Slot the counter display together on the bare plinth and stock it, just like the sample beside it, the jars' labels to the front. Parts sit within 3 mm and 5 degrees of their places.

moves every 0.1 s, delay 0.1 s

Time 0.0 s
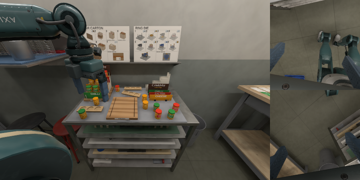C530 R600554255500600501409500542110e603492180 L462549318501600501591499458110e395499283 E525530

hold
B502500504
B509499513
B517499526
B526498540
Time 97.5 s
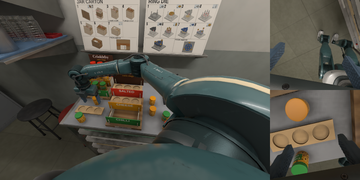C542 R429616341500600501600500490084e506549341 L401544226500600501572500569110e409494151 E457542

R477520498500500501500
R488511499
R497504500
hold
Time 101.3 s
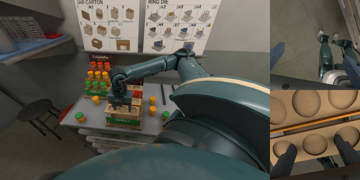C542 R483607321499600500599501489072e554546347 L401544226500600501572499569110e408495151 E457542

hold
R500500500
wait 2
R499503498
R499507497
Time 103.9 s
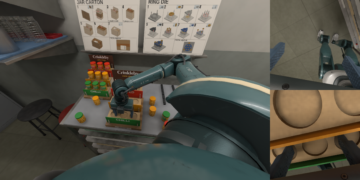C542 R483621321499600500599501489084e554552346 L401544226500600501572500569110e409495151 E457542

R500475500
R500467500
R500469500e501485501
R500479500
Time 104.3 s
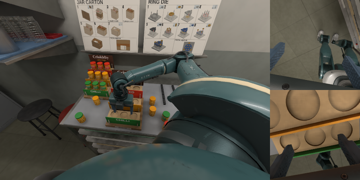C542 R483610321499600501599501489084e555548346 L401544226500600501572500569110e409495151 E457542

hold
hold
hold
R500500500
B501500501
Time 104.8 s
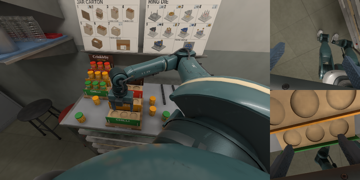C542 R483606321499600501599501489084e555545347 L401544226500600501572500569110e409495151 E457542

B505503511
B511509528
B517514544
B520516550
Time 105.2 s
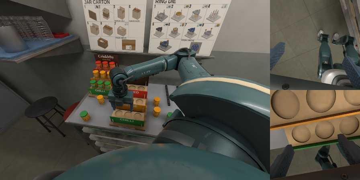C542 R483606321499600500599502489084e558545345 L401544226499600501572500569110e408495152 E457542

B518514545
B512510531
B505504513
hold
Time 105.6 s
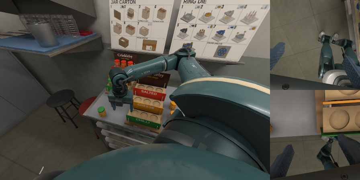C542 R483606321499600500599501489084e556545346 L401544226500600501572499569110e409495151 E457542

hold
hold
hold
hold
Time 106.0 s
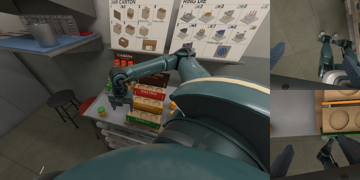C542 R483606321499600501599501489084e555545347 L401544226500600501572500569110e409495151 E457542

hold
R501499502500501500472
R504491511500506500500
R507482521500512500500
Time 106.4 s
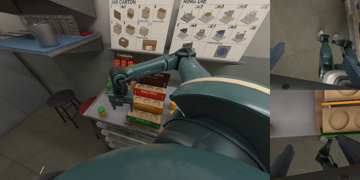C542 R484606322499600500599501488079e555545346 L401544226500600501572500569110e409495151 E457542

R511474530500517500500
R513469537500520500500
R514467540500521500500
R515467540500521500500
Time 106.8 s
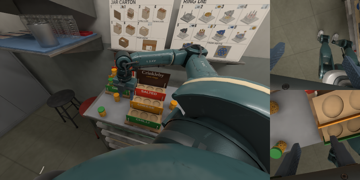C542 R488593337499600501592501461056e563542344 L401544226500600501572500569110e409495151 E457542

R515467540500520500500
R515467542500519500500
R515468543500518499500
R515469544500516499500
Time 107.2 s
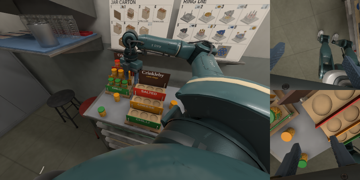C542 R495579355499600501576501435056e569538342 L401544226500600501572500569110e409495151 E457542

R515472546500514499500e496491501
R516477548499513499500e493491502
R516489547500512499500e491495503
R515503544501510499500e493498502
